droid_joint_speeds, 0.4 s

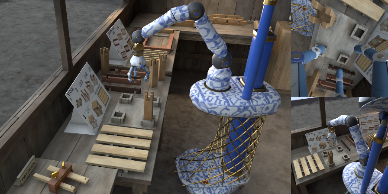R joints 0 28 -6 95 3 56 15, 543 -35 1021, 1 0 -100, 93 -37 1, 77, tips 0 -47 146, 40 23 146, -41 23 147. Torso joints 579. Base. Camera 692 1456 1816, -11 -84 -53, -99 12 3

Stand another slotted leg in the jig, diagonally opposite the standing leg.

[0.00, 0.00, 0.00, 0.00, 0.00, 0.00, 0.00, 0.45, 0.000, 0.000, 0.000, 0.000, 0.000, 0.000, 0.000, 0.000, 0.000, 0.000, 0.178, -0.129, -0.237]
